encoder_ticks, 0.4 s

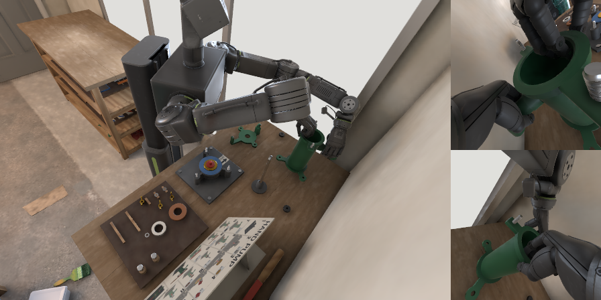R joints 120 1 -120 103 77 -71 109, 494 52 222, 1 -9 -100, 99 -11 2, 1, tips 14 32 103, 20 46 105, 6 45 105, -9 36 47, -18 35 43. L joints 80 18 -79 53 112 -74 -67, 607 39 172, 0 0 -100, 12 99 0, 2, tips 13 -31 103, 17 -47 105, 4 -43 104, -10 -55 102, -24 -58 92. Torso joints 720. Base. Camera 285 -622 839, -9 63 -77, 97 23 7
3414,2055,687,3215,2924,1240,3288,1,14,32,103,20,46,105,6,45,105,-9,36,47,-18,35,43,2963,2247,1148,2652,3317,1202,1287,2,13,-31,103,17,-47,105,4,-43,104,-10,-55,102,-24,-58,92,720,0,0,2048

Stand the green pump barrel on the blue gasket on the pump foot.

3428,2061,696,3218,2946,1239,3274,0,16,66,83,15,25,94,3,28,94,-9,36,47,-18,35,43,2981,2256,1136,2673,3329,1207,1304,0,18,-65,83,16,-26,94,4,-36,99,-10,-49,100,-22,-55,92,755,0,0,2048
